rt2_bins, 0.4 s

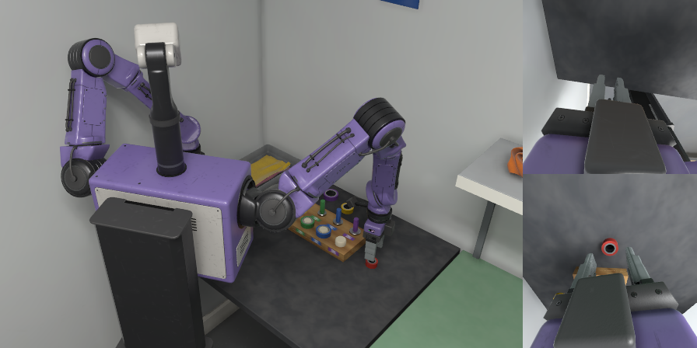R 345 -464 62, -1 0 -100, -97 24 1, 56. L 361 100 168, 0 0 -100, -48 -88 0, 20. Base. Camera -874 -492 1159, 79 24 -57, 28 -96 -2

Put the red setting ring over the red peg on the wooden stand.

0 128 128 116 127 126 128 103 128 128 128 128 128 128 200 128 128 128
